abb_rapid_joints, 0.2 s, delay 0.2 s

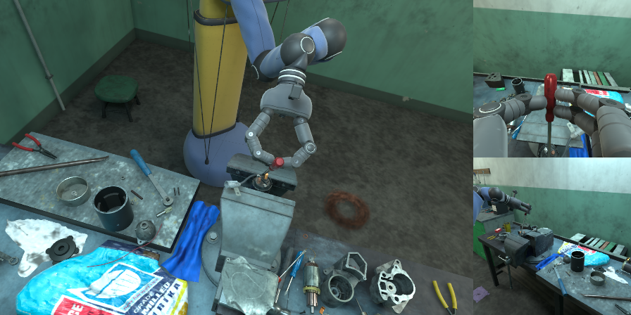R joints 32 -12 13 109 76 -49 24, 867 -477 408, 63 -55 -55, -66 -75 -1, 10, tips 0 -20 159, 15 13 159, -15 13 160. Torso joints 907. Camera 1109 -787 861, -49 42 -76, 51 85 13
MoveAbsJ [31.7,-12.2,12.9,109.4,75.6,-49.0,23.9], vmax, fine, tool0;
g_MoveTo 10.2;
Set_thumb [0.0,-19.5,158.8];
Set_index [15.2,13.1,159.0];
Set_middle [-15.2,13.3,160.1];
Set_torso [906.5];

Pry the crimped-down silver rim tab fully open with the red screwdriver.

MoveAbsJ [30.8,-12.2,12.4,110.0,74.7,-48.6,25.0], vmax, fine, tool0;
g_MoveTo 0.0;
Set_thumb [0.0,-1.2,148.1];
Set_index [15.2,-0.1,152.2];
Set_middle [-15.2,-1.0,152.7];
